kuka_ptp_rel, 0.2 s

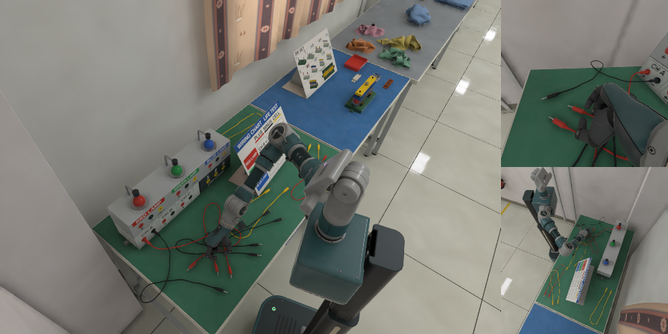R joints 77 51 -120 113 -108 12 -149, 385 -24 44, -32 35 -88, 73 68 0, 11, tips 17 29 106, 17 66 108, 6 44 74, -10 40 66, -21 39 59. Torso joints 749. Base. Camera 135 476 1249, 19 -62 -76, -94 -35 5

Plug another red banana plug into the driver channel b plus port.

PTP_REL {A1 -3.74, A2 -0.20, A3 3.86, A4 -0.50, A5 -5.54, A6 1.65, A7 4.86}
GRIP(11.3)
